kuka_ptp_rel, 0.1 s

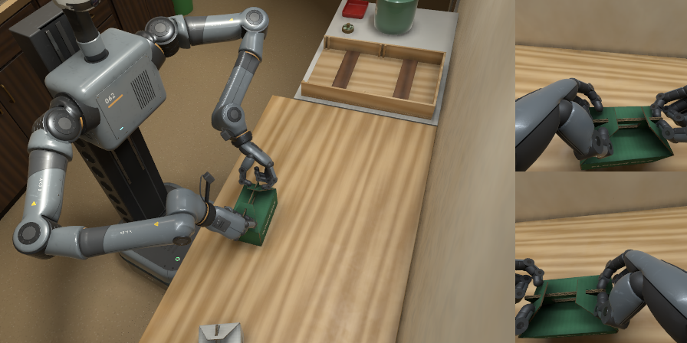R joints 38 65 -41 102 -104 50 -119, 561 -102 861, -11 62 -77, 96 -12 -24, 0, tips 16 37 107, 25 53 109, 6 45 63, -14 43 56. L joints 70 62 -90 128 24 -56 146, 539 0 869, 14 -63 -76, -91 -39 16, 15, tips 18 -25 108, 26 -69 109, 6 -44 75, -13 -40 67. Torso joints 567. Base. Camera 1004 -581 1859, -39 50 -78, 85 52 -9

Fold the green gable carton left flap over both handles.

L: PTP_REL {A1 0.85, A2 2.23, A3 -0.56, A4 1.01, A5 0.32, A6 2.00, A7 -0.85}
L: GRIP(36.7)
L: SET_thumb({thumb_x -0.5, thumb_y 2.6, thumb_z -0.4})
L: SET_index({index_x -0.4, index_y -1.5, index_z -0.8})
SET_torso({t1 1.3})
